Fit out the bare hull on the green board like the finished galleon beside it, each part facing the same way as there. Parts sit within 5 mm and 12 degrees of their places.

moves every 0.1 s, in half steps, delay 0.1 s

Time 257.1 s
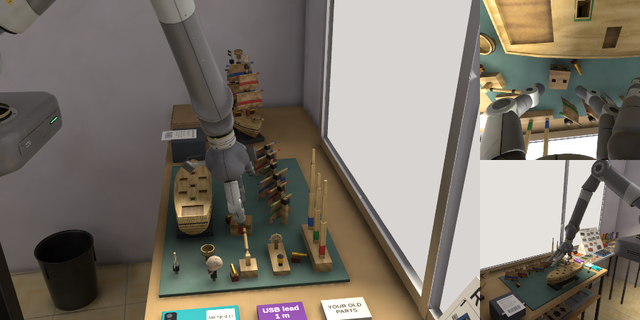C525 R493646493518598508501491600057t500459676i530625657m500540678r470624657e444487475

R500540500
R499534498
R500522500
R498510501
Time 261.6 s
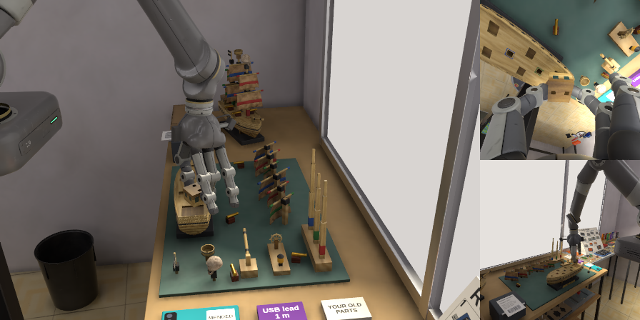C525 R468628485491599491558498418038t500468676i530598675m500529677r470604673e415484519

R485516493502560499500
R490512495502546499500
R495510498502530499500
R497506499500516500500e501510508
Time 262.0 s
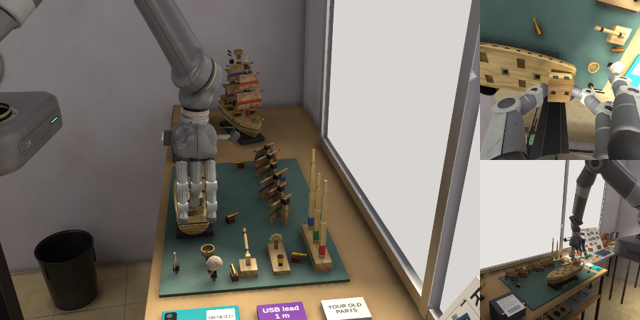C525 R465631484489599497518499402038t500468676i530598675m500529677r470604673e418488521

hold
R500498500
hold
hold
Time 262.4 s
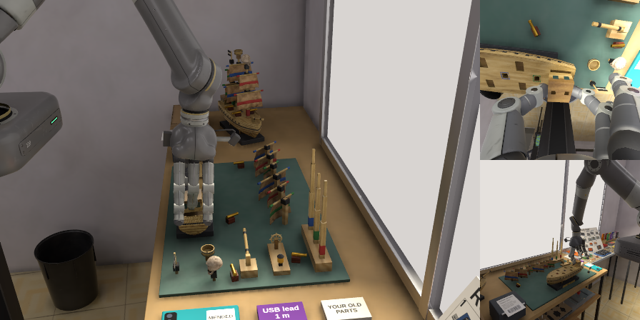C525 R465631484488599497516499401038t500468676i530598675m500529677r470604673e418489521

hold
hold
R502504499
R502508499
R500508500
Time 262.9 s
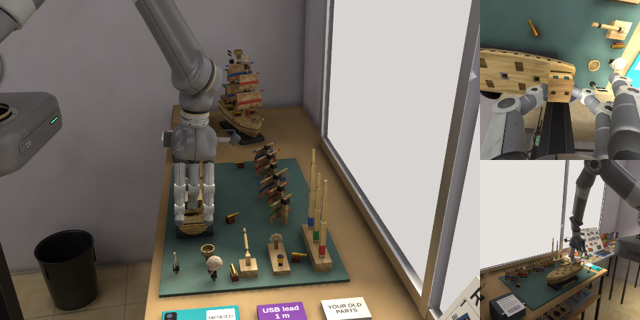C525 R465632484488599497516499401038t500468676i530598675m500529677r470604673e418489521

R499506498
R497506497
hold
R500504500
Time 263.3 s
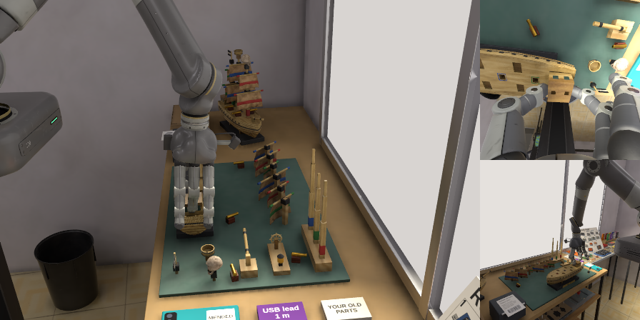C525 R465634484488599497516499401038t500468676i530598675m500529677r470604673e419490521

R500504500
hold
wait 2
R500500500
R500500500498500501500
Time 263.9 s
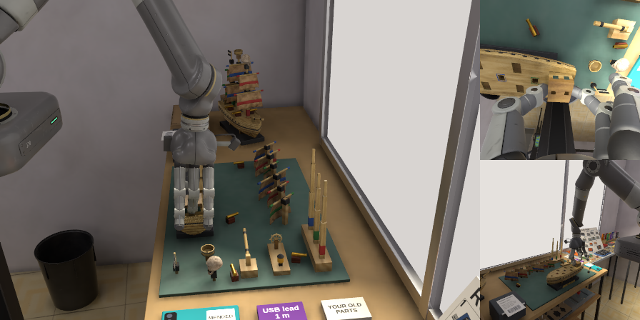C525 R465634484488599497516499401038t500468676i530598675m500529677r470605673e419490522

R503500501497500503500
R503500501497500503500
R503502501497500503500
R501502502495500504500
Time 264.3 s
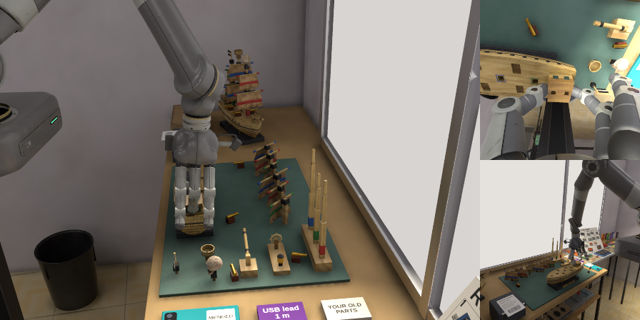C525 R465634484487599495516497401038t500468676i530598675m500529677r470605672e419492523

hold
R501502502497500503500
hold
R502500499499500503500
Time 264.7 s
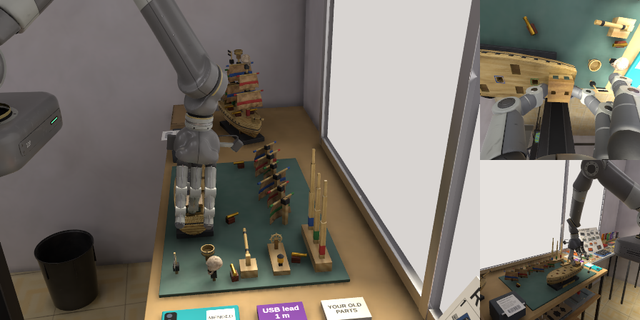C525 R465635484484598492516495401038t500468676i530598675m500529677r470605672e419494525

hold
hold
Rt500515495i500499500m500479494r500502498
Rt500505499m500493499r500501499
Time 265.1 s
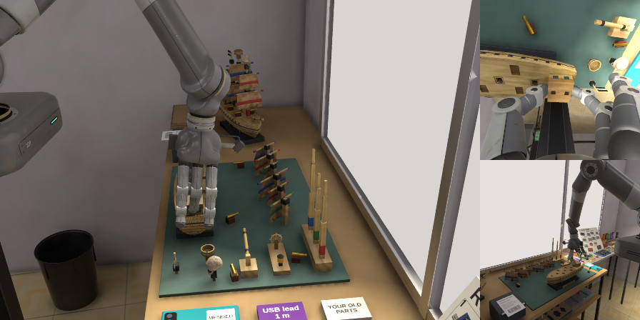C525 R466635484483598492516494401038t500468676i530598675m500529677r470605672e419495525

Rt500499500i500501500m500501500r500501500
R500500500t500497500i500501500m500501500
Rt500497500m500502499r500503498
Rt500496500m500503500
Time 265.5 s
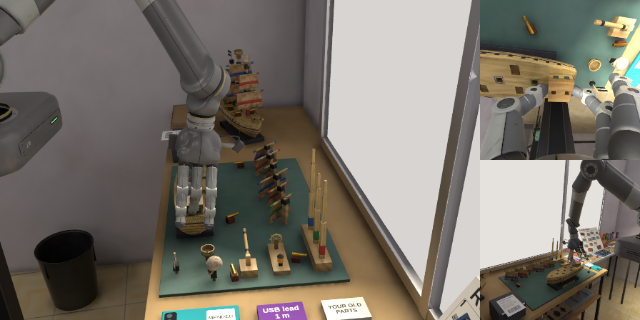C525 R466635484483598492516494401042t500466676i530598675m500531678r470603673e419495525

Rt500494500i500513492m500506500r500510493
Rt500496500i500519488r500513491
Ri500520487r500512491
Ri500515489r500511491
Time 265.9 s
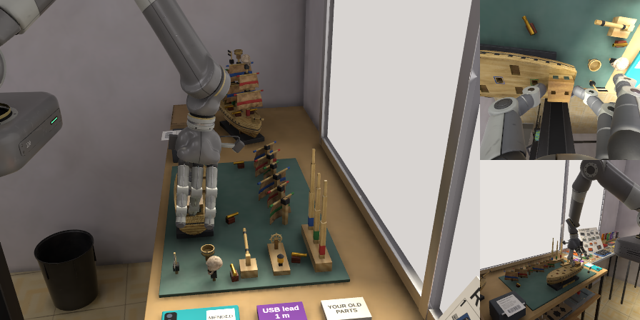C525 R466635484483598492516494401051t500461676i530608670m500536678r470611668e419495525

Ri500509493r500508493
Ri500505496r500507494
hold
Ri500502498
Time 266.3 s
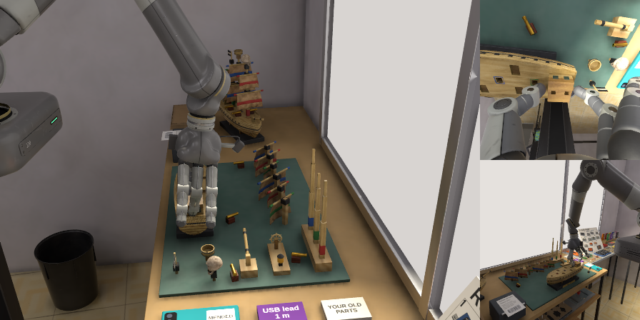C525 R466635484483598492516494401053t500461676i530623659m500537678r470624658e419495525

Ri500502498
R500498500
R500484500i500503497
R500468500t500504500i500502498m500496500
R499462504t500512500m500488500
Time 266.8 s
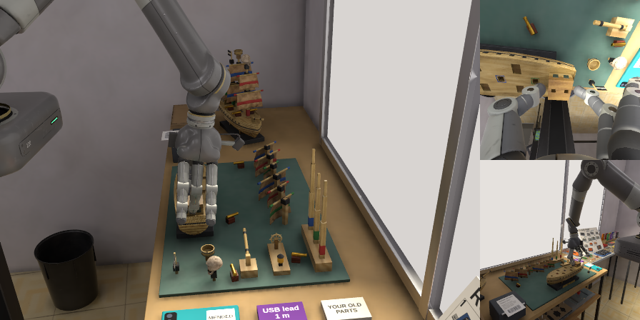C525 R466632484483598492516494401053t500461676i530622659m500537678r470624657e419494525

R503462514499500498500
R509470539499502496500t500512500i500503497m500488500
R514480565499502496500t500502499m500497499
R521490584499502496500t500508498i500501499m500488497r500496503e466516535
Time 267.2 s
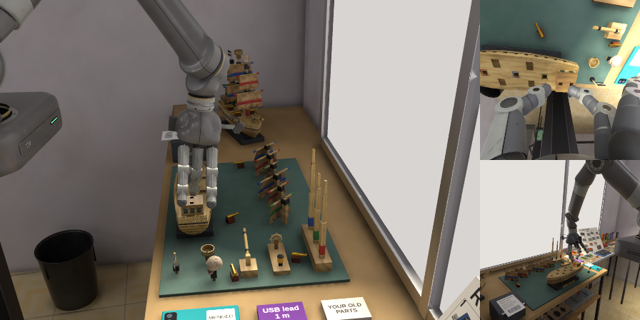C525 R467625490486599492515494401028t500473676i530621660m500524678r470624657e413489525

R525498595501502496500t500502500i500504497m500499500r500501500e467524539
R524504600501502496500t500507498i500502498m500490497r500498502e473526537
R524508600501502496500t500500501i500504496m500501502r500503498
R524512600500502494500t500503499i500501499m500496499r500501500
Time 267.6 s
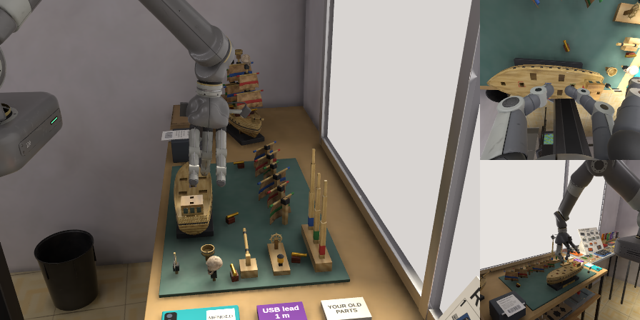C525 R473625514489599491513493401016t500478674i530623659m500517676r470623658e404495535

R522514598t500509498i500495504m500487496r500496504
R522516598501500496500t500500501i500501499m500499500r500500499
R526518597500502494500t500505499i500497503m500493498r500498501
R526520597502502493500t500496502i500504497m500510504r500504497
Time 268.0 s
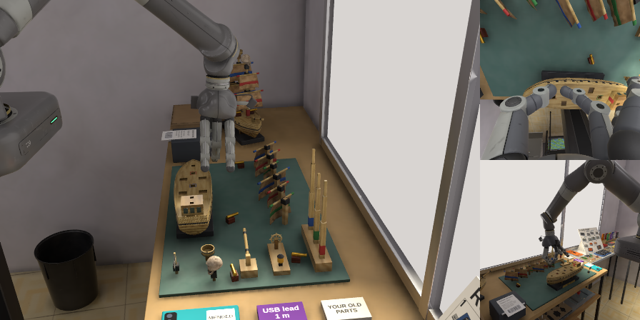C525 R478629536492599490511491401008t500481674i530622659m500512675r470622659e402504542

R523520596502502495500m500508503
R523522596501502496500e499556526
R523526596501502496500e500562525
R522532594502502493500
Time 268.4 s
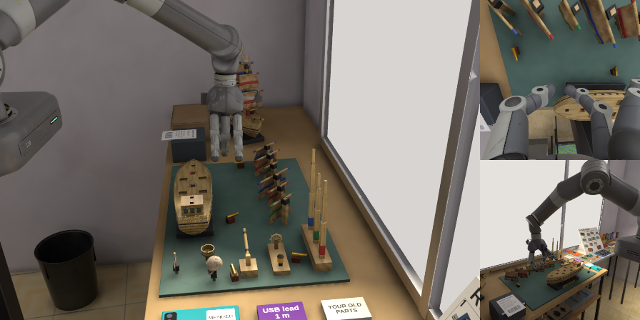C525 R482633555495599490509490401017t500478676i530624658m500519678r470625657e401513546

R524534591502502493500
R522538586
R520540574502500495500
R513538548502502493500
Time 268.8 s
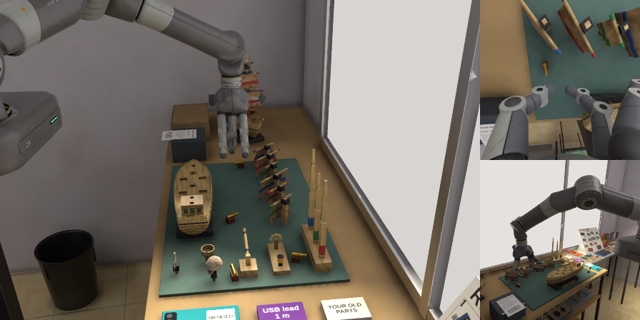C525 R487641575498599490508490401018t500478676i530624658m500520678r470625657e404528550

R507530527
R503516509
hold
hold
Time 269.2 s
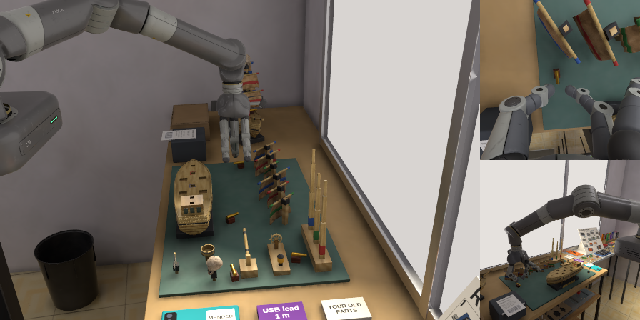C525 R488646580500599490507490401018t500478676i530624658m500520678r470625657e406535550

R500498500
hold
hold
hold
R500512500500498500500
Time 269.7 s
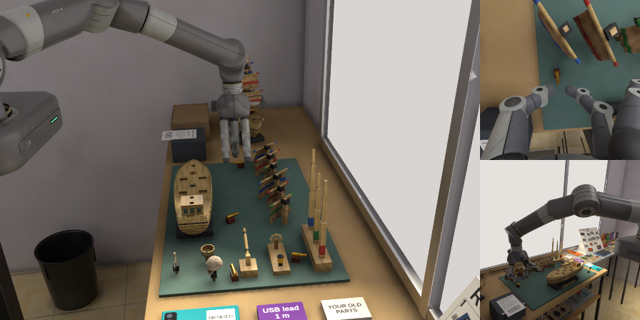C525 R488646580501600490507490401018t500478676i530624658m500520678r470625657e406535550

R498526501500496500500
R498536501
R500538500
R500532500
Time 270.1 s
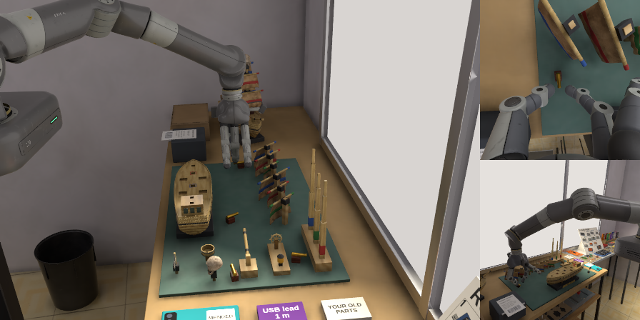C525 R488653580501600490509490401018t500478676i530624658m500520678r470625657e407540550

R500522500
R500510500
hold
hold
